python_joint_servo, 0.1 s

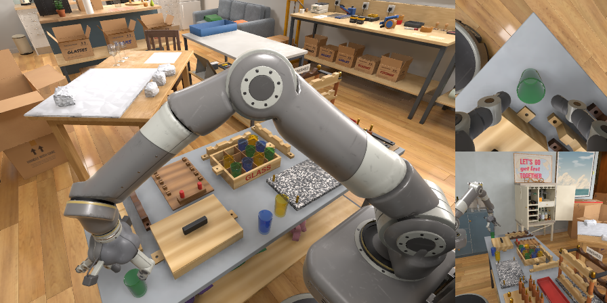R joints -38 46 22 87 -37 58 10, 435 502 127, 2 1 -100, 74 68 2, 56, tips 0 -41 175, 30 123 159, 0 39 178, -30 125 157. Torso joints 796. Base. Camera -1 450 784, 67 -42 -62, -55 -83 -3
arm.servo_j([-0.668, 0.807, 0.385, 1.516, -0.644, 1.017, 0.168])
arm.gripper.move(0.056)
arm.move_thumb(0.000, -0.041, 0.175)
arm.move_index(0.030, 0.123, 0.159)
arm.move_middle(0.000, 0.039, 0.178)
arm.move_ring(-0.030, 0.125, 0.157)
torso.move(0.796)
base.move(0.000, 0.000, 0.000)

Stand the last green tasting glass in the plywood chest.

arm.servo_j([-0.672, 0.822, 0.377, 1.519, -0.642, 0.987, 0.190])
arm.gripper.move(0.057)
arm.move_index(0.030, 0.125, 0.156)
